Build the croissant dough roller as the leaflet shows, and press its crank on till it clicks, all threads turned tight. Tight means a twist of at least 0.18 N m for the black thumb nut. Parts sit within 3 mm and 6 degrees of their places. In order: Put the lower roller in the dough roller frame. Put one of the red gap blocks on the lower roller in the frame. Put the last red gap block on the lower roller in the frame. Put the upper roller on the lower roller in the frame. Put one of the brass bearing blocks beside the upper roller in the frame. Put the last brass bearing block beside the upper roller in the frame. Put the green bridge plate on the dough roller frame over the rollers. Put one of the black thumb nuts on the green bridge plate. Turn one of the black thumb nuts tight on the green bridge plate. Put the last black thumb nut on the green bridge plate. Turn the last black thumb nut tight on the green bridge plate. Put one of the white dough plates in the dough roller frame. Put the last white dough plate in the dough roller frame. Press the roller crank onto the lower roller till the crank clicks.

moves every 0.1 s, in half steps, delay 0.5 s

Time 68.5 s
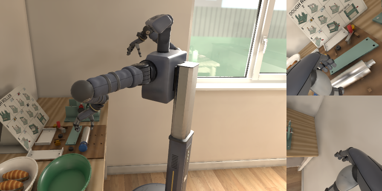C520 R484578699500600500414500551096t515488623i521606624m504606625r487607622l472604602e570574707 L419661542500600500599500511056t515489624i521418625m504417625r488417621l473414610e436578472

L500550502t500495500i500504500m500504500r500504500l500503500e491524512
L500544500500500500500t500494500i500505500m500505500r500505500e490524516
L500534500i500505500m500505500r500505500l500503499e491518514
L500518500t500496500i500505500m500505500r500505500l500503499
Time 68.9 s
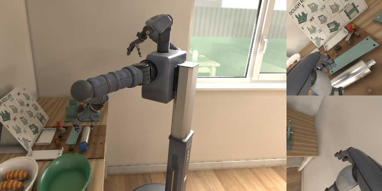C520 R484578699500600500414500551096t515488623i521606624m504606625r487607622l472604602e570574707 L418664542500600499599500511056t515489624i521418625m504417625r488417621l473414610e434580474

L500506500t500496500i500504500m500505500r500505500l500504500
Lt500496500i500504500m500505500r500505500l500506500
Lt500496500i500504500m500505500r500505500l500506500
Lt500501500i500504500m500505500r500505500l500505500
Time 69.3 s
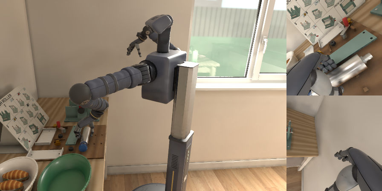C520 R484578699500600500414500551096t515488623i521606624m504606625r487607622l472604602e569574707 L418674542500600500599500511048t515485624i521422625m504421625r488421621l473417610e432585477

Lt500499500i499500500m500501500r499500500l499506500
Lt501481496i499507499m500504499r500502499
Lt503463488i499516496m500508497r500504499l500503500
Lt505453480i500523493m500512495r501506499l501503500
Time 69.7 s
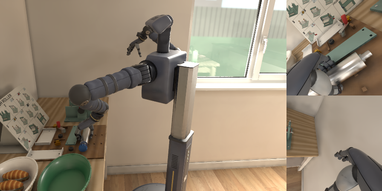C520 R484578699500600500414500551096t515488623i521606624m504606625r487607622l472604602e569574707 L418675542500600500599500511039t515481625i521427625m504427625r488426622l473423609e432585477

Lt505456481i500523492m501513495
Lt504455480i499526491m501515495r501507499
hold
L502496500
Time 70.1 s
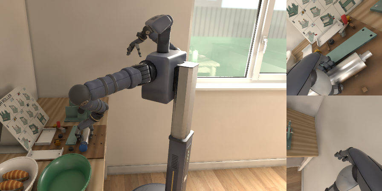C520 R484578699500600500414500551096t515488623i521606624m504606625r487607622l472604602e569574707 L418676542500600500599500510036t515480624i521429625m504428626r487427621l472429609e432585477

Li500525492r500507498l500503500
L502496500
hold
hold
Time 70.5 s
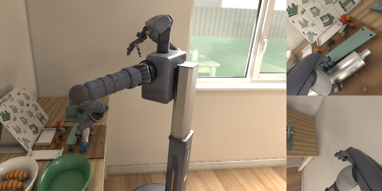C520 R484578699500600500414500551096t515488623i521606624m504606625r487607622l472604602e569574707 L418676542500600500599500510033t516478624i521429625m504429625r488428622l473429609e432585477

L502482500
L503464505t502455480l501504500
L506452530
L512444558
L512442574
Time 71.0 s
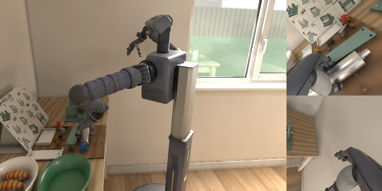C520 R484578699500600500414500551096t515488623i521606624m504606625r487607622l472604602e569574707 L418676542500600500599500510033t517477624i522429625m504429625r487429621l472430609e432585477

L509446580500502500500e455496574
L507448579e456492578
L505448577e460490577
L502446574e467486577
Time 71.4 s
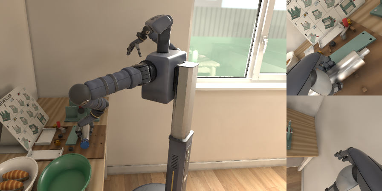C520 R484578698500600500414500551096t515488623i521606624m504606625r487607622l472604602e569574707 L419668546500600500599500511033t517478624i522429625m504429625r487429621l473431610e430584480

L498446575500502500500t500455480r501506499
L493446576
L491448576
L487446575
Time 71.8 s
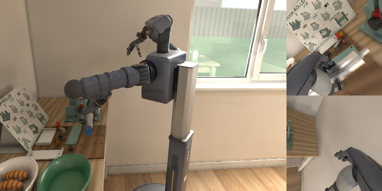C520 R484578699500600500414500551096t515488623i521606624m504606625r487607622l472604602e569574707 L421657564500600500600500510033t517478624i522429625m504429625r487429621l473431610e420583496

L486446573500502500500e489474567
L482444572e492468564
L480444571e494472562
L478444571500502502500e498470557
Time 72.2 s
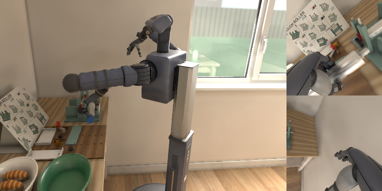C520 R484578699500600500414500551096t515488623i521606624m504606625r487607622l472604602e569574707 L420646580500600500600500509033t517478624i522429625m504429625r488429622l473431610e415579512

L474448570t499455480r501507498l502504499e502472558
L468454573e502478554
L463462574e506484557
L457474572500502500500l501502500e508486557
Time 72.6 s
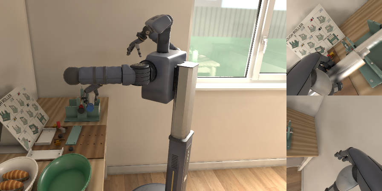C520 R484578699500600500414500551096t515488623i521606624m504606625r487607622l472604602e569574707 L417637594500600500600500508033t517478624i522429625m504429625r488429622l473431610e413575523

L453490572e509498553
L448496570e511502554
L451504563e513506554
L461512549e511508541
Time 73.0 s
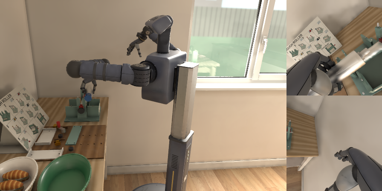C520 R484578699500600500414500551096t515488623i521606624m504606625r487607622l472604602e569574707 L410625612500600499600500508033t517478624i522429625m504430625r488429621l473431609e414569539

L472520533e508510526
L485514513
hold
hold
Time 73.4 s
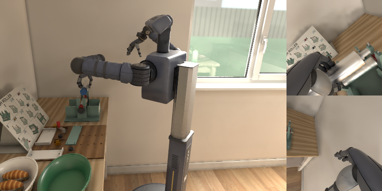C520 R484578699500600500414500551096t515488623i521606624m504606625r487607622l472604602e569574707 L399624628500600499600500507033t516478624i522429625m504429625r488428622l473430609e416569551

L502496498
L502498500
L500510500500502500500
L500522498
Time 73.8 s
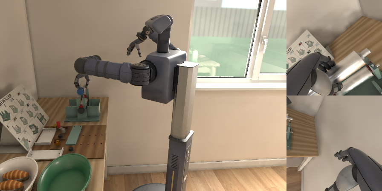C520 R484578699500600500414500551096t515488623i521606624m504606625r487607622l472604602e569574707 L394628634500600499600500507033t516478624i522429625m504429625r488428622l473430609e417571555

L501530496
L501530496
L500532498
L502532498t499456480r500507499l501503499
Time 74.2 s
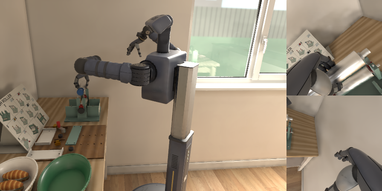C520 R484578699500600500414500551096t515488623i521606624m504606625r487607622l472604602e569574707 L394628634500600499600500507033t516478624i522429625m504429625r488428622l473430609e417571555

L502534500
L502538500
L502542498e503520505
L500544498t499465488i499519495m500511497r500506498l501502500e503516505
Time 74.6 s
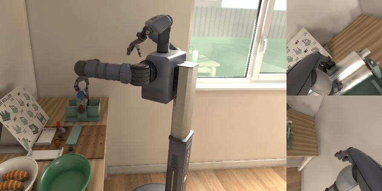C520 R484578699500600500414500551096t515488623i521606624m504606625r487607622l472604602e569574707 L394636634500600499600500506033t516478624i522429625m504429625r488428622l473430609e417576555

L502528500t499488498i500507499m500504499r500502499l500501500
L502512498t500501500i500499500m500499500r500499500l500499500
Lt500501500i500498500m500498500r500498500l500498500
L502498498t500502500i500497500m500497500r500497500l500496500
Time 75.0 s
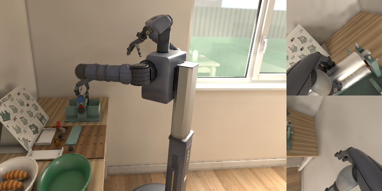C520 R484578699500600500414500551096t515488623i521606624m504606625r487607622l472604602e569574707 L394645634500600499600500506033t515478624i522429625m504429625r488428622l473430609e418581556

Lt500503500i500496500m500496500r500496500l500495500
Lt499510499i500489499m500490499r500491500l500492500
Lt499508500i500491500m500493500r500493500l500493500
Lt500504500i500497500m500496500l500494500
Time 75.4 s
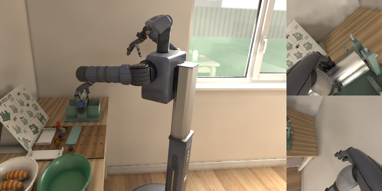C520 R484578699500600500414500551096t515488623i521606624m504606625r487607622l472604602e569574707 L394650634500600499600500506037t516480625i521428625m504428626r488428622l473429609e418583557

Ll499496500
Lt500499500
L500502498t500499500
Ll500499500
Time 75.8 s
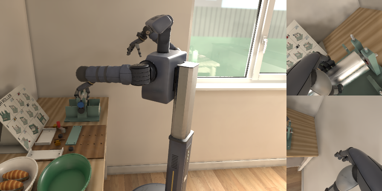C520 R484578699500600500414500551096t515488623i521606624m504606625r487607622l472604602e569574707 L394650634500600499600500506052t515487624i521419625m504420625r487420622l473422609e418583557

hold
hold
L500476500
L501452496500502500500
L498436473500508500500
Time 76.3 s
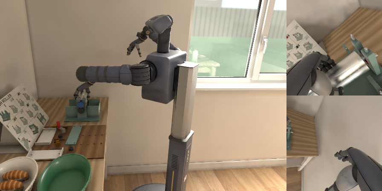C520 R484578699500600500414500551096t515488623i521606624m504606625r487607622l472604602e569574707 L394650634500600499600500506054t515488624i521419625m504418626r487418622l472417609e418583557

L495432450500514500500t500496500i500504500m500505500r500504500l500505500
Re500500502 L491430430500518500500t500495500i500505500r500505500l500506500e479452411
L492436416500522500500t500495500i500505500m500506500r500505500l500506500
L492452408500526500500t500496500i500505500m500506500r500505500l500505500
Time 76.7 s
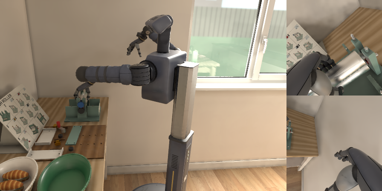C520 R484578699500600500414500551096t515488623i521606624m504606625r487607622l472604602e569574707 L394649634500600499600500506054t515488624i521419625m504418626r487418622l472416609e418582556

L491474404498528498500t500496500i500505500r500505500l500504500
L489504403498528498500t500496500
L489528401500528500500m500502500e519508379
L489538401500528500500t500489498i499506499m500503499e528508383
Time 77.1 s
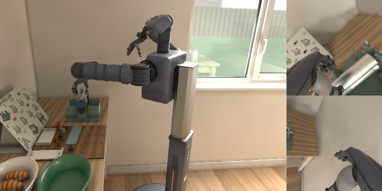C520 R484578699500600500414500551096t515488623i521606624m504606625r487607622l472604602e569574707 L393634624499600499600501496048t515485624i521422625m504422626r487421622l473420609e414574543

L489536401500528498500t500499500i499500500m500500499
L489538401500528498500i500499500m500499500
L491538402500528500500
L491540402500528500500
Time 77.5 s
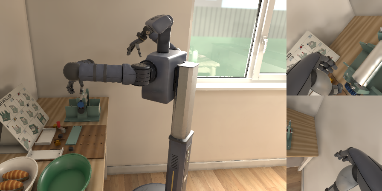C520 R484578699500600500414500551096t515488623i521606624m504606625r487607622l472604602e569574707 L391629601500600499596500473036t515480625i521428625m504428626r487427622l473425609e415571511

L489538401500528500500
L489538401500528500500
L489538401500528500500
L489538401500528500500
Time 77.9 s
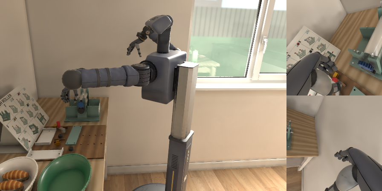C520 R484578699500600500414500551096t515488623i521606624m504606625r487607622l472604602e569574707 L389637582500600499590500456032t515476624i521429625m504429625r487428622l472426609e422573492

L489538401500528500500
L489538401500530500500
L488538405500528500500
L491532422500524500500
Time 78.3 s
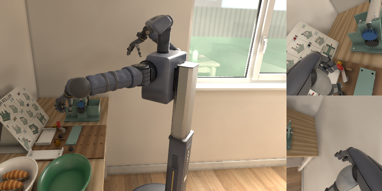C520 R484578699500600500414500551096t515488623i521606624m504606625r487607622l472604602e569574707 L386646558499600500576500436034t515478624i521428625m504428625r487428622l472426609e438576469

L494526443500518500500
L499514469500510500500
L500504492
hold
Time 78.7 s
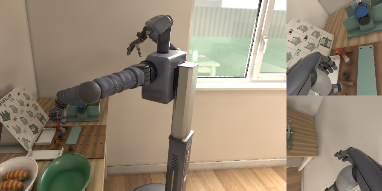C520 R484578699500600500414500551096t515488623i521606624m504606625r487607622l472604602e569574707 L384654536500600500561500421034t515478624i521428625m504428625r487428622l472426609e448576461

hold
hold
hold
L502520500
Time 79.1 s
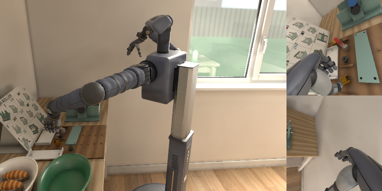C520 R484578699500600500414500551096t515488623i521606624m504606625r487607622l472604602e569574707 L383659526500600501553501415034t515478624i521428625m504428625r487428622l472426609e450576460

L502540500498502500500
L502550500
L500548500t500496500i500504500m500504500r500505500l500505500
L500542498t500495500m500505500r500506500e480504514
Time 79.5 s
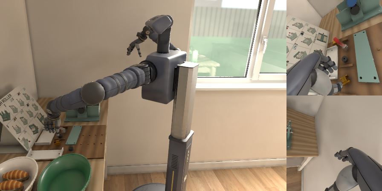C520 R484578699500600500414500551096t515488623i521606624m504606625r487607622l472604602e569574707 L383659526500600500553501415034t515478624i521428625m504428625r487428622l472426609e450576460

L500534500t500495500i500504500m500505500r500506500l500505500e483502513
L500518500t500495500i500504500m500505500r500506500l500505500e490500508
Lt499496500i500504500m500505500r500506500l500505500
Lt499496500i500504500m500505500r500506500l500505500
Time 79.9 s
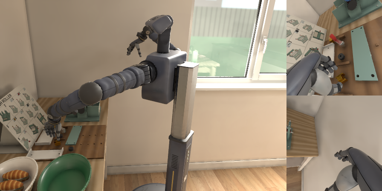C520 R484578699500600500414500551096t515488623i521606624m504606625r487607622l472604602e569574707 L383669526500600500552500414033t515477624i521429625m504429625r487429622l472427609e446578463

Lt500499500i500501500m500501500l500505500
Lt501490497i500504499m500502499
Lt502482494i499508498m500504498
L500496500t502477492i499511497m500507497
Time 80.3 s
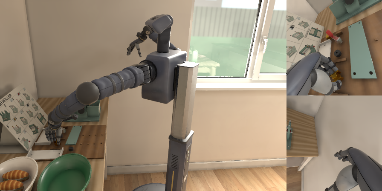C520 R484578699500600500414500551096t515488623i521606624m504606625r487607622l472604602e569574707 L383673526500600500552500415021t515472625i521434625m504435626r487437622l472434609e443578465

L500480500t502479493i499512496
L501462506i500514496m501509497r500501500l500501500
L504452536500504500500t501480493
L505448569500506500500t501479493
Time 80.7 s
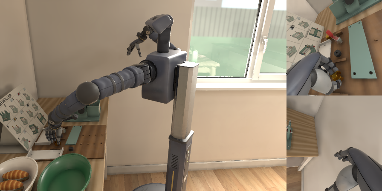C520 R484578699500600500414500551096t515488623i521606624m504606625r487607622l472604602e569574707 L383673526500600500552500414019t516469624i521435626m504436626r488441622l472439609e444578465

L505448589500508500500
L506450593500510500500
L507450596500510500500
L508448594500508500500e459490536
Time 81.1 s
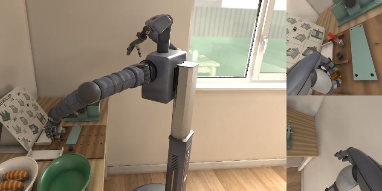C520 R484578699500600500414500551096t515488623i521606624m504606625r487607622l472604602e569574707 L383668527500600500552500414018t516469624i521435626m504436626r488441622l472439609e445577464

L508448592500508500500e458484542
L508448594502510500500e457486546
L506450593502510500500e458486552
L506450593500508500500e459484554
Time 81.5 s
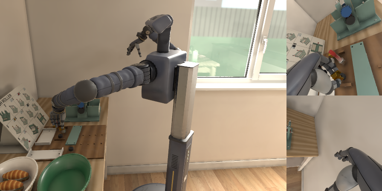C520 R484578699500600500414500551096t515488623i521606624m504606625r487607622l472604602e569574707 L384657546500600499546500411018t516469624i521435626m504436626r488442622l472440609e441576467

L506448593500508500500e460482559
L508448592500510500500e461482567
L508450592500510500500e464480568
L508450594502508500500e468476573
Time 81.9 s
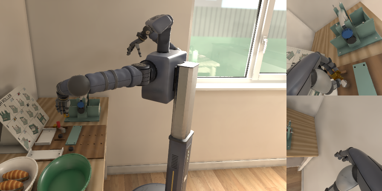C520 R484578699500600500414500551096t515488623i521606624m504606625r487607622l472604602e569574707 L386645569500600500539500408018t516469624i521435626m504436626r488442622l472440609e430573479

L507458596502508500500
L507468600500510500500
L508480602500510500500
L508488604500510500500
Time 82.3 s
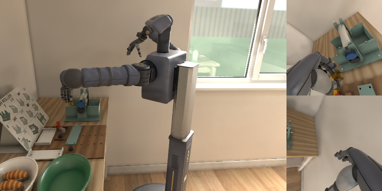C520 R484578699500600500414500551096t515488623i521606624m504606625r487607622l472604602e569574707 L388634590500600500532500405018t516469624i521435626m504436626r488442622l472440609e421569493

L507492606500510500500e488494600
L507494606502510502500
L508492604502510502500
L510494605500510500500
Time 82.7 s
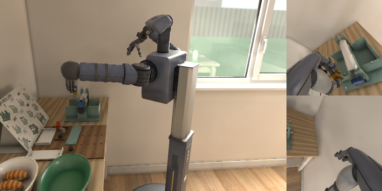C520 R484578699500600500414500551096t515488623i521606624m504606625r487607622l472604602e569574707 L389626611500600500526500403018t516469624i521435626m504436626r488442622l472440609e415566512

L508494604500510500500
L507496600502510502500t502480493m500510496e521510607
L507508577502506502500
L505518552502504500500
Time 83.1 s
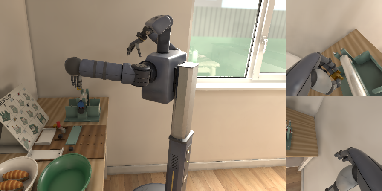C520 R484578699500600500414500551096t515488623i521606624m504606625r487607622l472604602e569575707 L390625632500600500519500402018t516469624i521435626m504436626r488442622l472440609e413566529

L501516523
hold
hold
hold
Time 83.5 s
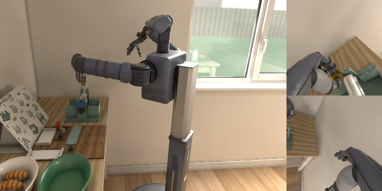C520 R484578699500600500414500551096t515488623i521606624m504606625r487607622l472604602e569574707 L392625656500600499511499401018t516469624i521435626m504436626r488442622l472440609e418569556

hold
hold
L500498502
hold
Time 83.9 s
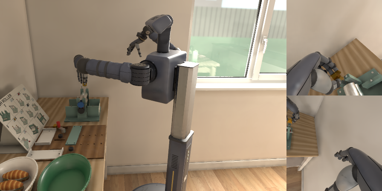C520 R484578699500600500414500551096t515488623i521606624m504606625r487607622l472604602e569574707 L393627659500600500510500401018t516469624i521435626m504436626r488442622l472440609e419572560

L500498500
hold
hold
L500512498502494500500
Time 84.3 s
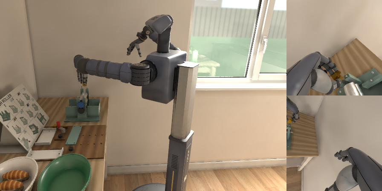C520 R484578699500600500414500551096t515488623i521606624m504606625r487607622l472604602e569574707 L393627659500600500510500401018t516469624i521435626m504436626r488442622l472440609e419572560

L498524498504490499500
L497532495502492498500
L498536498
L500540500
L500538500t501485496i499510497m501507497
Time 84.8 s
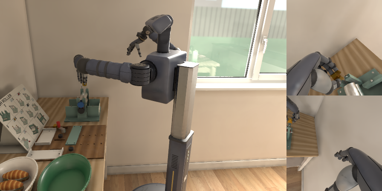C520 R484578699500600500414500551096t515488623i521606624m504606625r487607622l472604602e569574707 L392627659500600500511500401018t516469624i521435626m504436626r488442622l472440609e419572560

L500536498500500500500t500494499i500503499m500502500
L498522498t501501500i500499500m500499500r500499500l500499500
Lt501501500i500497500m500498500r500498500l500497500
Lt501502500i500496500m500497500r500498500l500496500
